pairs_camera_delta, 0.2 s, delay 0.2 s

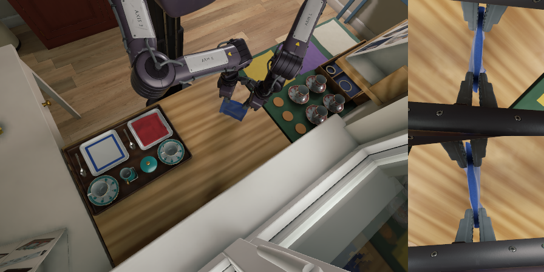R 107 -166 865, 7 41 91, -36 86 -36, 8. L 185 -136 863, -29 27 92, 36 -86 37, 9. Base. Camera 886, 12 -35 -93

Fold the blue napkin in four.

R: position x=-7 y=+2 z=-13 rotation rx=+1.6 ry=-4.7 rz=-12.6 grip=-4 | L: position x=-3 y=-15 z=-5 rotation rx=+1.5 ry=-4.6 rz=-12.3 grip=-4 | base forward=+0 left=+0 turn_left=+0.0
